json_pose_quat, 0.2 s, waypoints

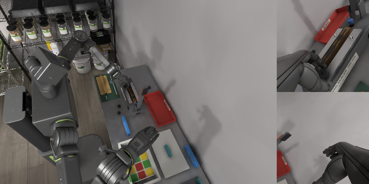R 379 -368 1344, 44 23 -87, 76 41 50, 81, tips 13 -10 103, 18 89 104, 3 90 105, -11 90 102, -24 88 86. L 485 210 932, -3 2 -100, -95 31 3, 30, tips 12 -18 104, 20 -62 105, 5 -60 105, -9 -34 52, -18 -33 48. Base. Camera 233 -575 1978, 26 54 -80, 93 -35 7
{"right": {"position": [0.379, -0.368, 1.344], "rotation": [0.134, 0.497, 0.828, 0.222], "gripper": 0.081, "thumb": [0.013, -0.010, 0.103], "index": [0.018, 0.089, 0.104], "middle": [0.003, 0.090, 0.105], "ring": [-0.011, 0.090, 0.102], "little": [-0.024, 0.088, 0.086]}, "left": {"position": [0.485, 0.210, 0.932], "rotation": [0.006, 0.588, -0.809, -0.014], "gripper": 0.030, "thumb": [0.012, -0.018, 0.104], "index": [0.020, -0.062, 0.105], "middle": [0.005, -0.060, 0.105], "ring": [-0.009, -0.034, 0.052], "little": [-0.018, -0.033, 0.048]}, "base": [0.000, 0.000, 0.000]}

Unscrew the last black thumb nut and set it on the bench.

{"right": {"position": [0.380, -0.369, 1.343]}, "left": {"position": [0.488, 0.211, 0.933], "rotation": [0.001, 0.387, -0.922, -0.005], "gripper": 0.032, "index": [0.020, -0.061, 0.105], "middle": [0.005, -0.061, 0.106], "ring": [-0.009, -0.034, 0.054]}}
